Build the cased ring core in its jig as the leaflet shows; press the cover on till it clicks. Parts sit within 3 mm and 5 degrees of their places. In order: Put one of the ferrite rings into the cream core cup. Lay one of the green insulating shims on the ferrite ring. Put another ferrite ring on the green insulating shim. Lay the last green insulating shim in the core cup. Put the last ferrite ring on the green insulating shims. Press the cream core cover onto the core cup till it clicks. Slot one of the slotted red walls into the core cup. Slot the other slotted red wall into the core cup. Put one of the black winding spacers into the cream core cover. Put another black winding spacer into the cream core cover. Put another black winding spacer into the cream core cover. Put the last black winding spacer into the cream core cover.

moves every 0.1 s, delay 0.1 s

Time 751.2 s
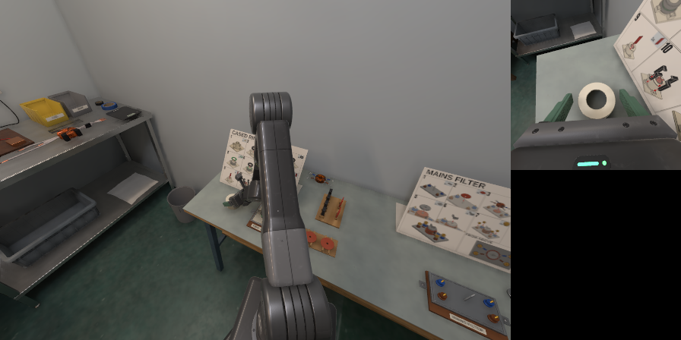C540 R469689416446569548566500575088e507556368

R501505499
R501503499
hold
hold
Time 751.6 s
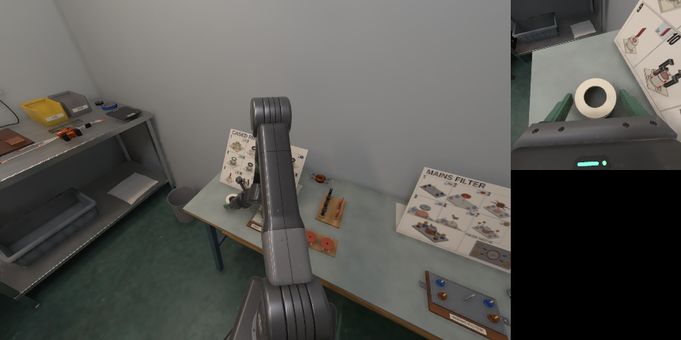C540 R469692416446569548566500575088e507559370

hold
R500499499500500500468
hold
hold
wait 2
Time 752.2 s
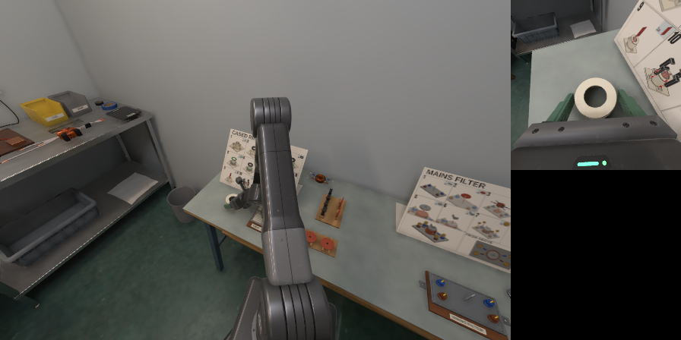C540 R469692416446569548566500575071e507559370

hold
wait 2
R501491499
R501482498
R504473497501500500500
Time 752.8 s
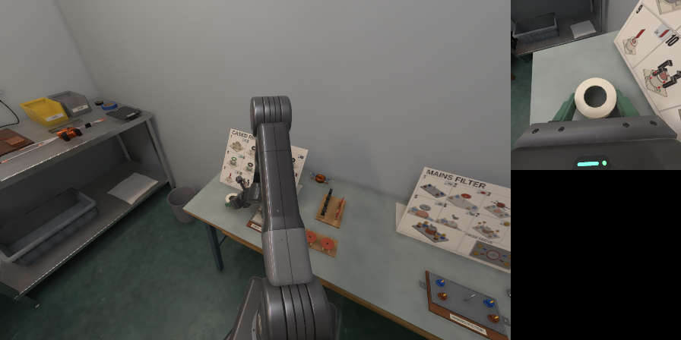C540 R469690416446569548566500575068e507558369

R508468495501501500500
R516468492500503500500
R523472488500504500500
R529478486500505500500
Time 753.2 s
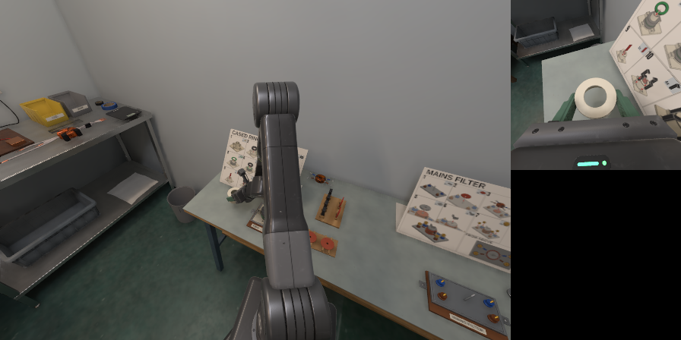C540 R474678414447569550568500573068e509547361

R533484484500506500500
R539491481500508500500
R543495479500509500500
R546497477500509500500
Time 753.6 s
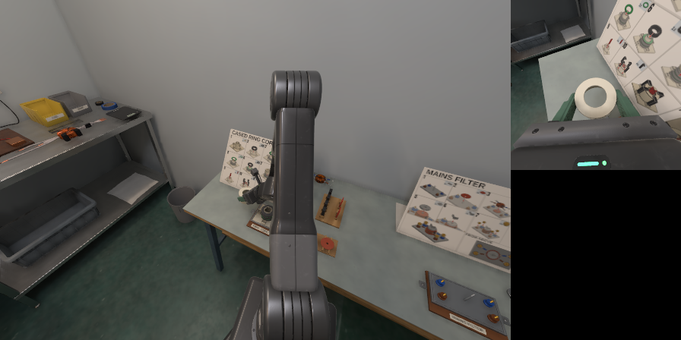C540 R489672407453569555576500565068e518539355

R547499476499510500500
R542502479500510500500
R533505483500508500500
R520508489500505500500
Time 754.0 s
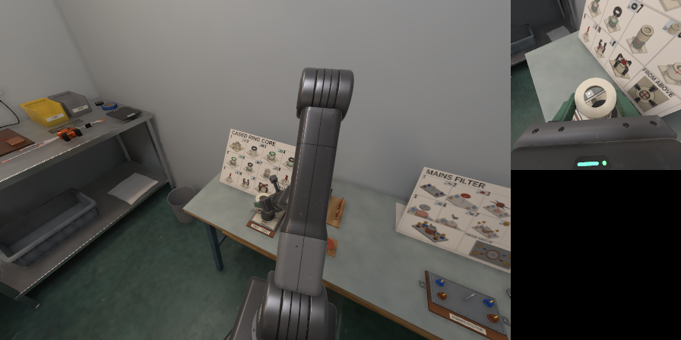C540 R508672398461569561584500554068e532538351

R510509495500503500500
R503506498
hold
hold
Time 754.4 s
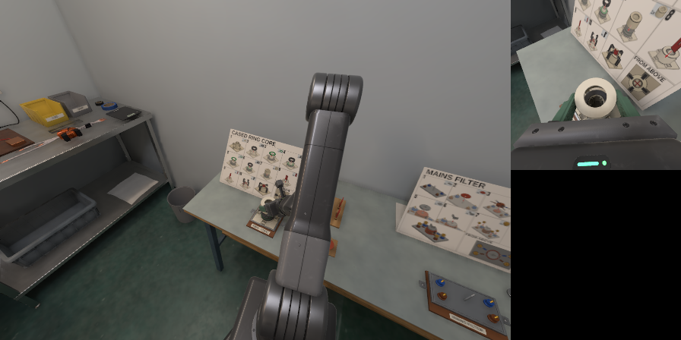C540 R512675396463569562586500551068e538541352

hold
hold
hold
R499500499
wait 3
R500502499
R500505500
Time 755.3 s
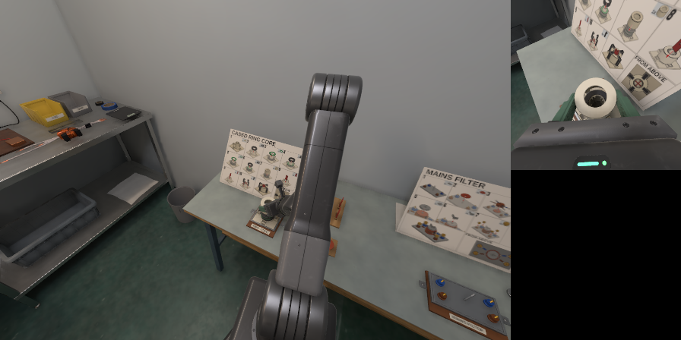C540 R511675396463569562586500551068e538541353

R499508500
R499510499
R500511498
R500511499
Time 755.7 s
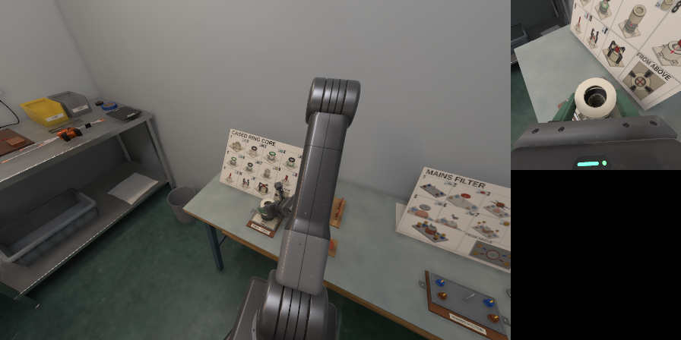C540 R511679396463569562586500551068e539544356

R500511499
R500511499
R500511499
R500510499
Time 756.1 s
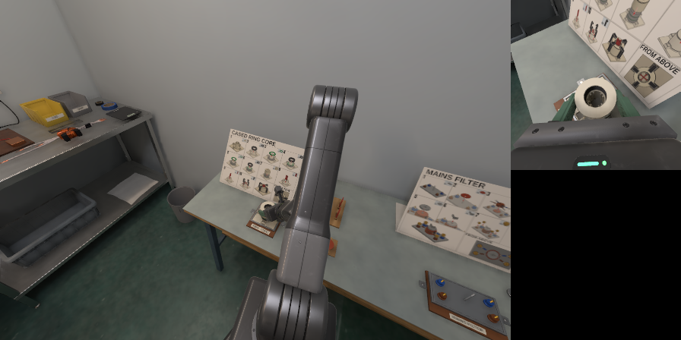C540 R511684396463569562586500551068e542549360

R500508499
R500506499
R500505499
R500507499
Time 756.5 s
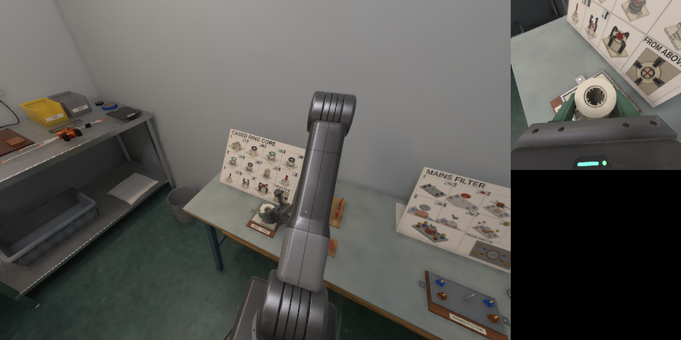C540 R511688396463569563586500551068e543553363

R500509499
R500510499
R500510499
hold
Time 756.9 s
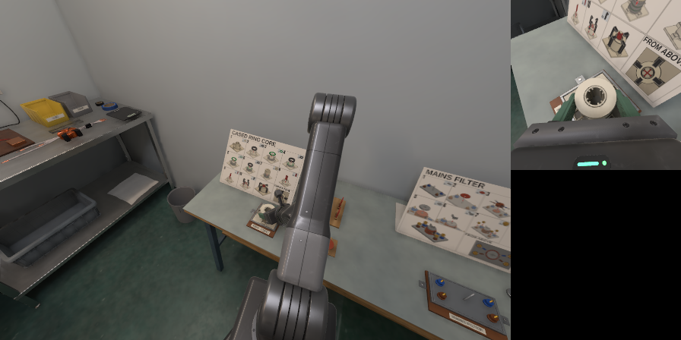C540 R512688397463568563586500551068e544554364

hold
R500506499
R500502499
R500499499
R500496499
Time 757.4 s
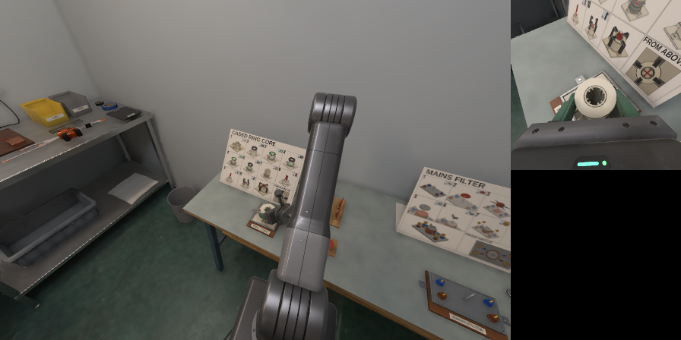C540 R512688396463568563586500551068e544554363

hold
hold
hold
hold
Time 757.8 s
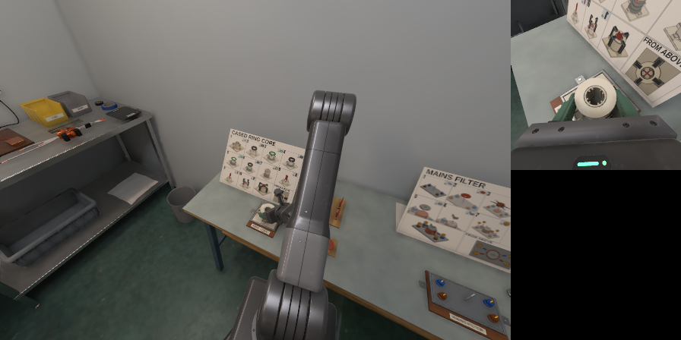C540 R511687396463569562586500551068e543553362

R500499499
R500501499500500500512
R500501499
hold
hold
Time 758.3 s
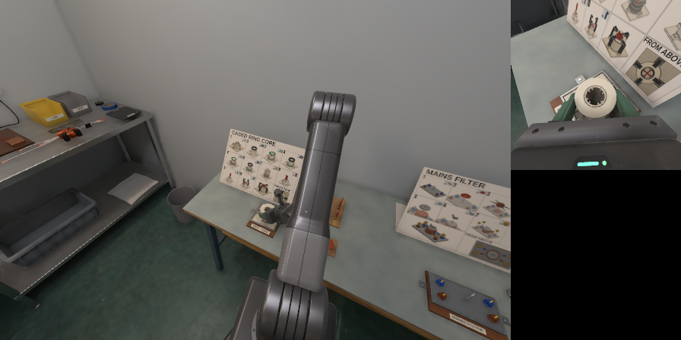C540 R511688396463569562586500551068e543553363

hold
hold
R500492499
R500483499500499500500
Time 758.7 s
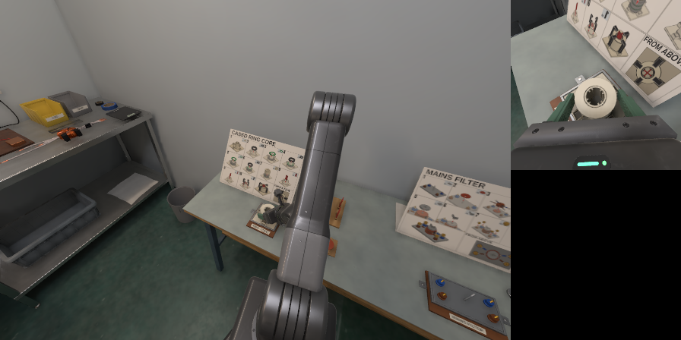C540 R511687396463569562586500551080e543553363

R500474499499495499500
R503470499497491498460
R510472501496486497460
R517478503495483496460
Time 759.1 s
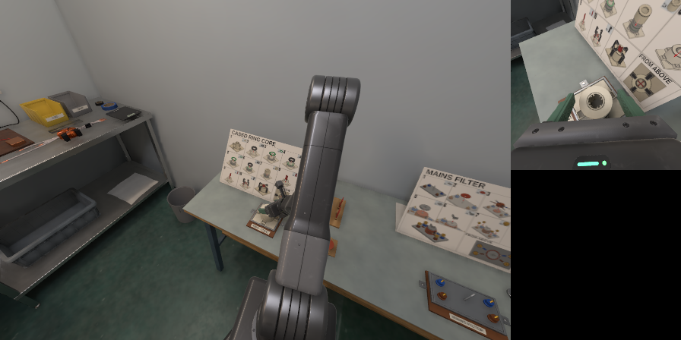C540 R512676396458571557581500559080e538542354

R524484504495483495500
R527489504495483494500
R528493503495482493463
R529495503495482493500
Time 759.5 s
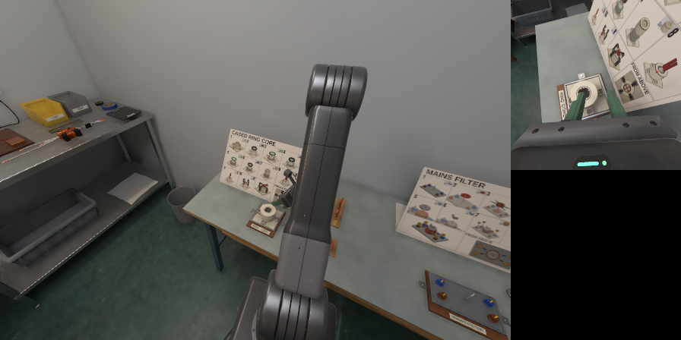C540 R523670398451578539563500578040e536535347

R529497504496482494500
R529499504497482494500
R529500503497482493500
R528500503497482493500
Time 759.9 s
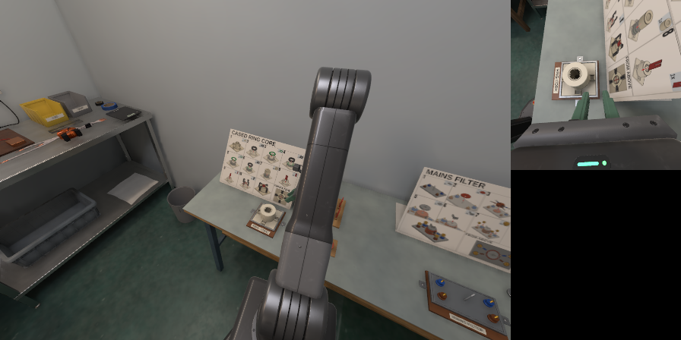C540 R535669400450584522540500592024e539537348

R528500503498482493500
R528500504499482493500
R528499504499482493500
R528500503499482493500
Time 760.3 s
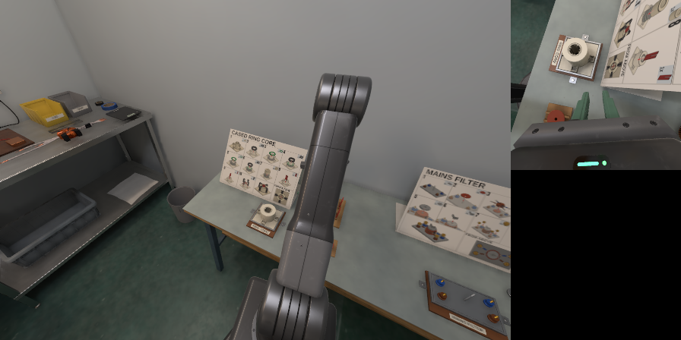C540 R547669402455589506513500599024e542541351

R528500503500483493500
R528500504500483493500
R528500503501482493500
R528499504501482493500
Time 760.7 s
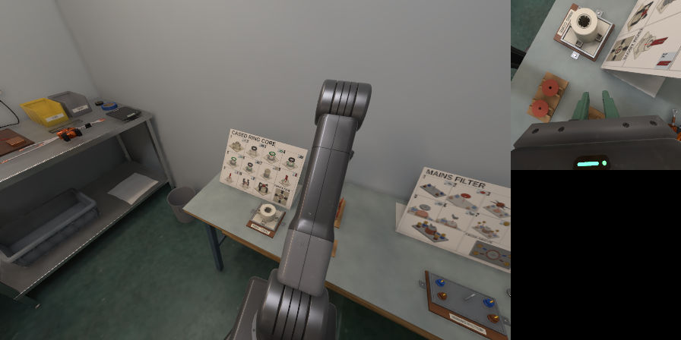C540 R560669403465593495487500599024e544544354

R528499503502482493500
R528500504502482493500
R528499503503482493500
R528499504503482493500
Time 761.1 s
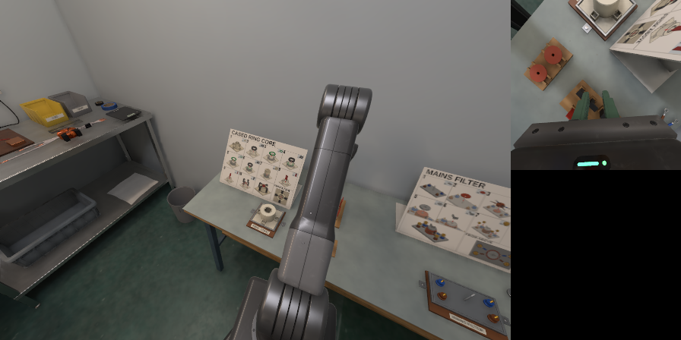C540 R572669405476597490461500592024e547548356

R528500503503483494500
R528500504504483494500
R528500504505482494500
R528501504505482494500
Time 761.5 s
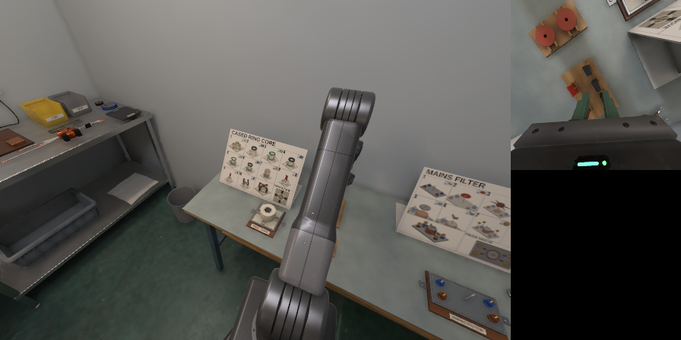C540 R585669407487599490438500578024e549550357

R528503503505482495500
R527505503505482495500
R523508503505484496500
R518510502504486496500
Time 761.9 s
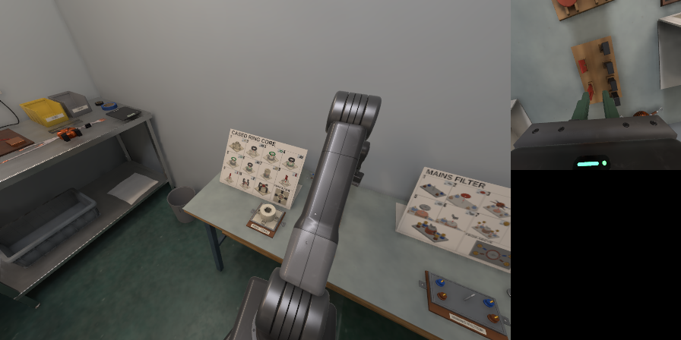C540 R597671409496600495419500559024e553552357

R511509501503490497500
R505508500503494498500
R501504500502497499500
hold
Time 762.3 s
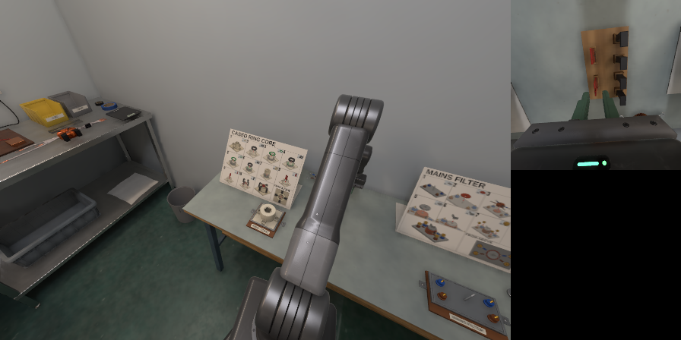C540 R601675410500600500412500548024e556554358

R499499499
hold
R500500499
R499503499
R498508499
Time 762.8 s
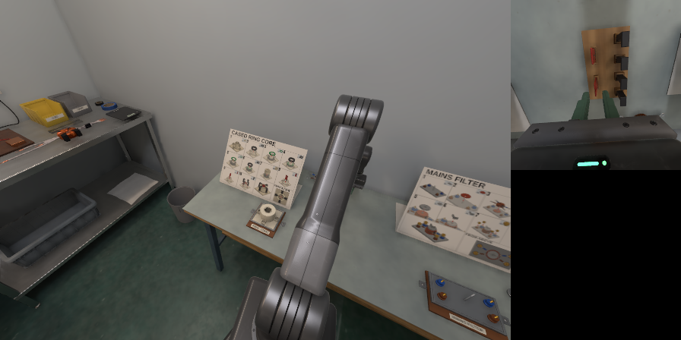C540 R601676410500600500412500547024e556554358

R497513499
R498515499
R499512499
R499508499
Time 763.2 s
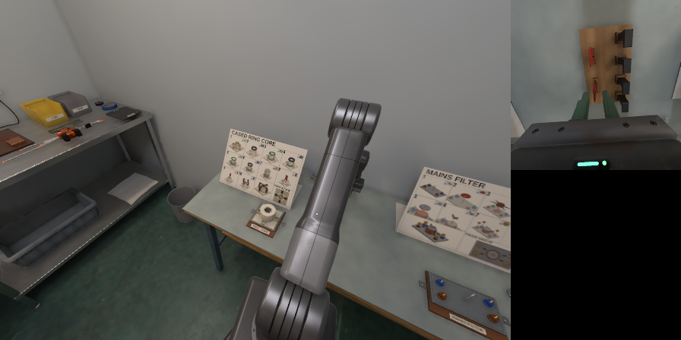C540 R600681409500600500412500548024e556557359

R499504499
R499502500
hold
hold
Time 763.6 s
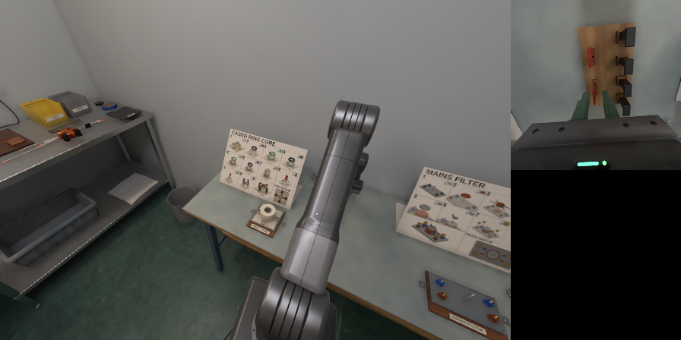C540 R600683410500600500412500548024e557558360

R500499499500500500476
hold
hold
hold
hold
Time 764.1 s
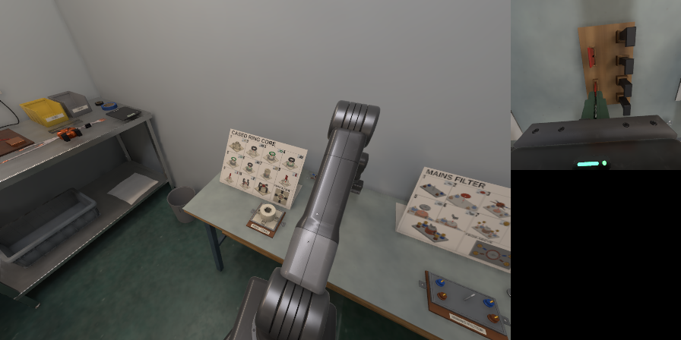C540 R600683410500600500412500548002e557559360

hold
R499491499
R498482499500499500500
R495473498500494500500
R490468498500488500500
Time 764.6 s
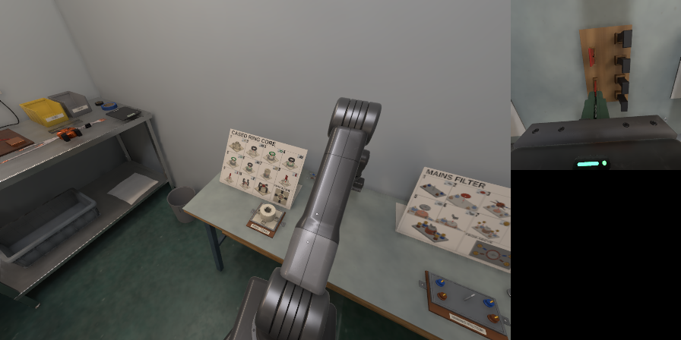C540 R600678409500600500411500546002e556556359

R480469496500484500500
R470475494500482500500
R463483493500481500500
R460490493500480500500
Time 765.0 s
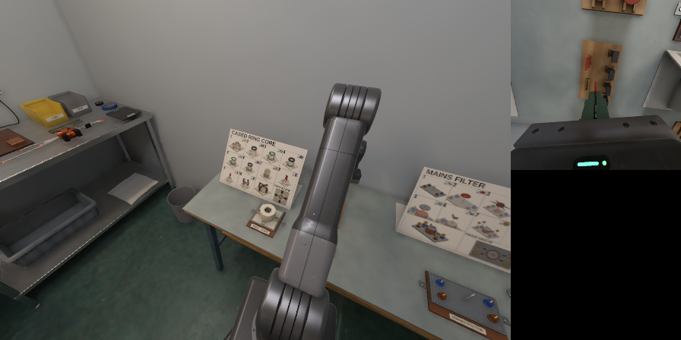C540 R591667408500600500403500523002e550546354

R459495493499480500500
R459497492499481500500
R459498492500481501500
R459499492500481501500
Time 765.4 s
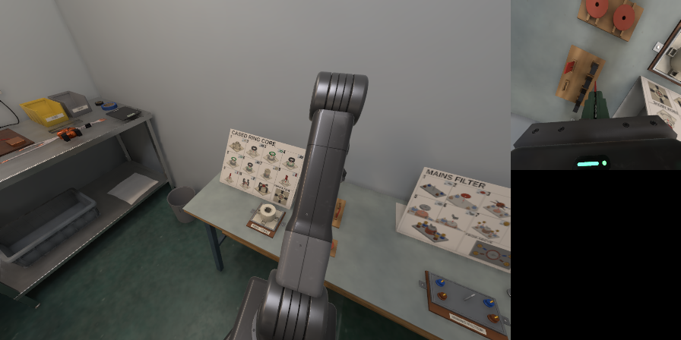C540 R573665405501600500400501494002e540540351

R459499492500481500500
R458499492500481500500
R458498492500481501500
R459499492500481501500
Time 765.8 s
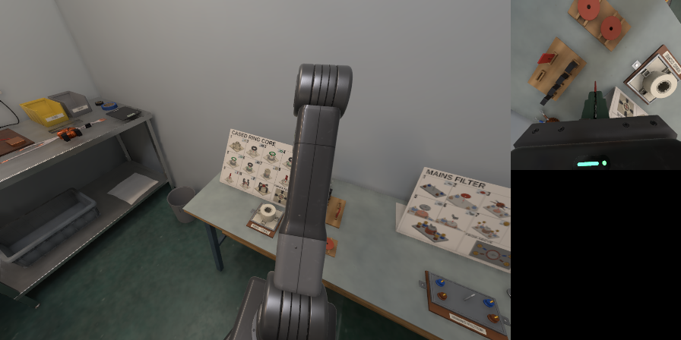C540 R555665402501600500406500466002e530535349

R459499492500481500500
R459499492500481500500
R459498492500480501500
R460499492500480501500
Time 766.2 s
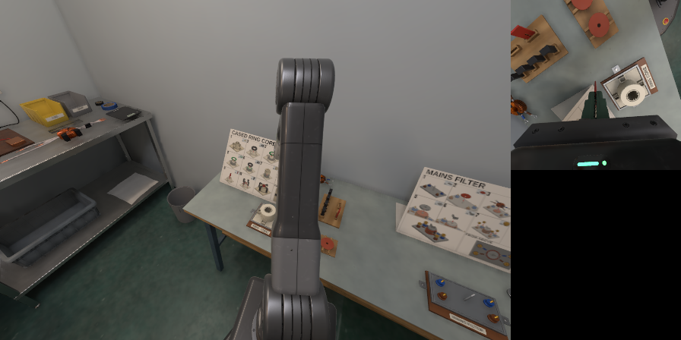C540 R538664399501600500420500441002e520532346

R459500492500481500500
R460501492500482500500
R463503493500483501500
R469505494500484501500
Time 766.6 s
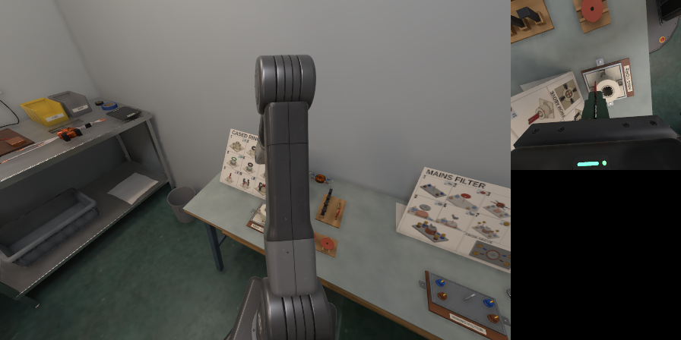C540 R520665396501600500440500420002e511530344

R479507495500489500500
R489508497500493500500
R497505498
hold
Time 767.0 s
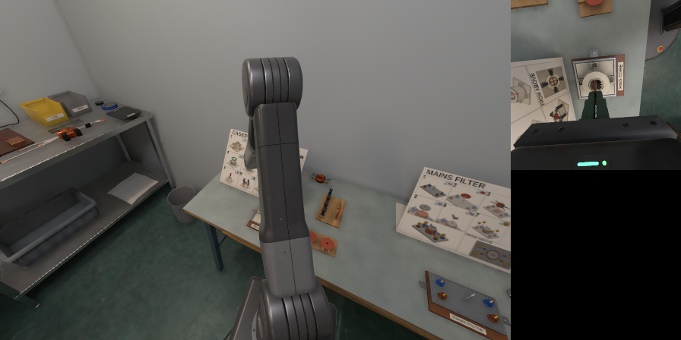C540 R512668395500600500452500412002e505532344

hold
hold
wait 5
R500501499
R500503499
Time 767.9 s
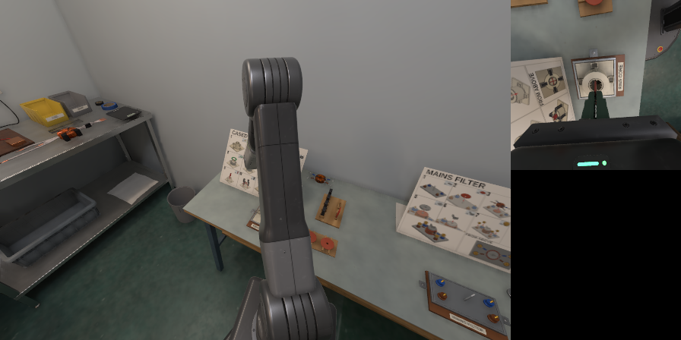C540 R513668394500600500452500412002e505532345

R500504499
R500504499
R500504499
R500505499
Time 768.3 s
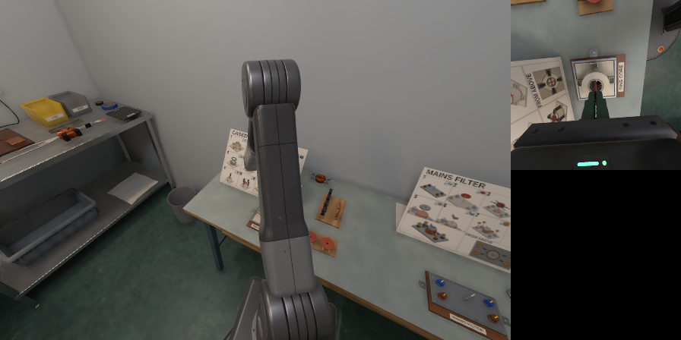C540 R512670394500600500452500412002e504533346

R500504499
hold
hold
hold
R501505499
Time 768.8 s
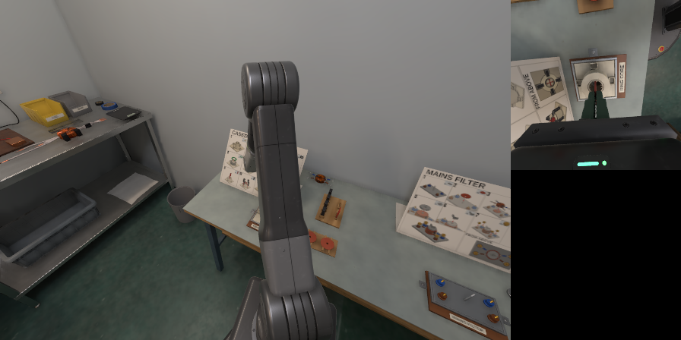C540 R512672395500600500452500412002e504534347

R501511499
R500514499
R500513499
R500513498
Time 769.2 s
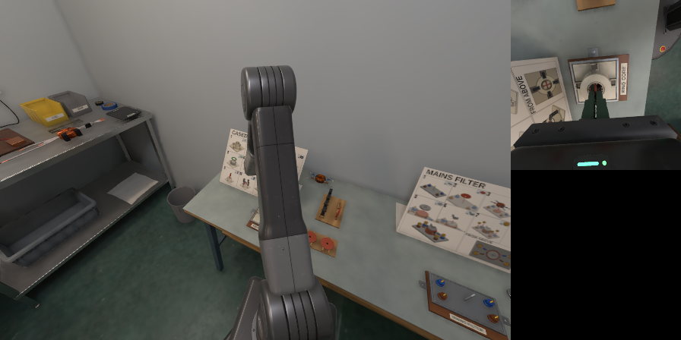C540 R512677395500600500452500412002e504536350

R500512499
R500509499
R501505499500500500514
hold
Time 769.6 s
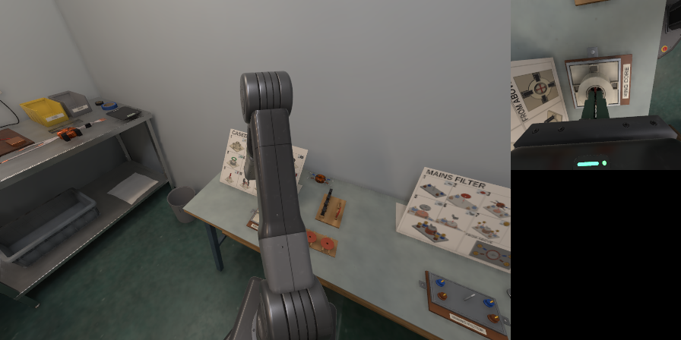C540 R512682394500600500452500412002e503540354

hold
hold
hold
hold
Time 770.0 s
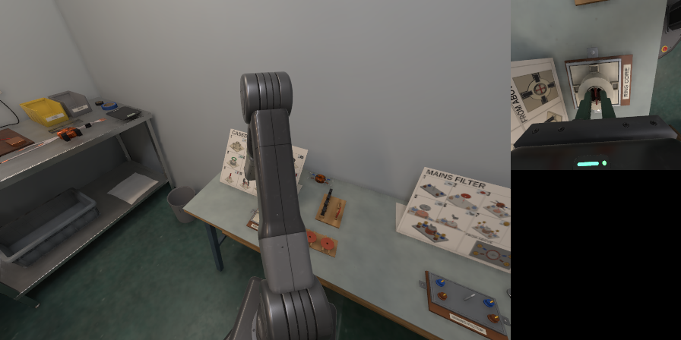C540 R512682395500600499452500412016e503540354

hold
hold
hold
R500492499
R502486499501502500500
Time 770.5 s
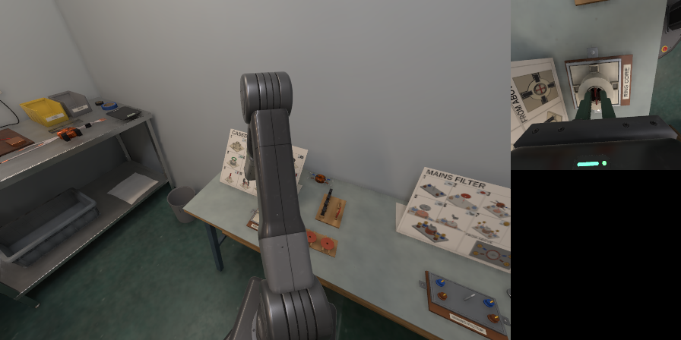C540 R512682394500600499452500412016e503540354

R510485499501507500500
R520488499500512500508
R529491500500516500500
R534493500500518500500
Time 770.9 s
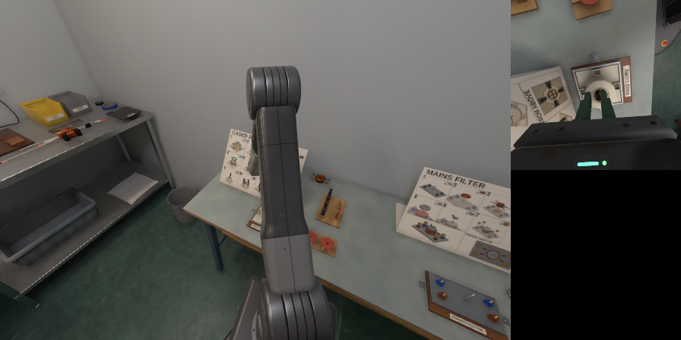C540 R518676395500600500441500419016e506537351

R535495500500519500500
R535497500500519500500
R536498500500519500500
R536498500500519500500
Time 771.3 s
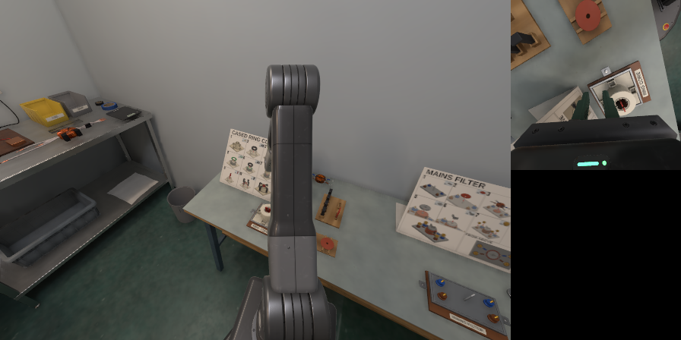C540 R533674395500600500421500438024e515536351

R536498500500519500500
R536498500500519500500
R536498500500519499500
R535497501500519499500
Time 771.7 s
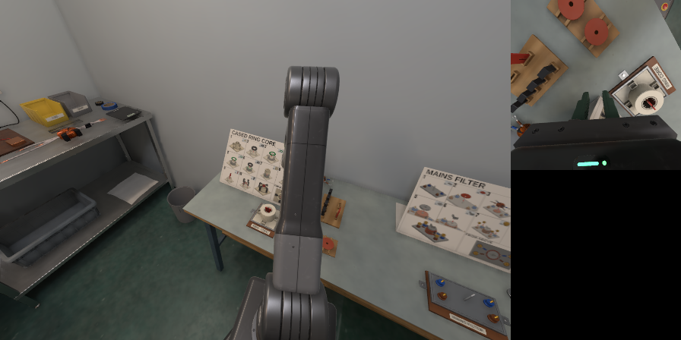C540 R549674396499600500407499463024e525537351

R535497501500519500500
R535498500500519500500
R535498500500519499500
R535498501500519499500
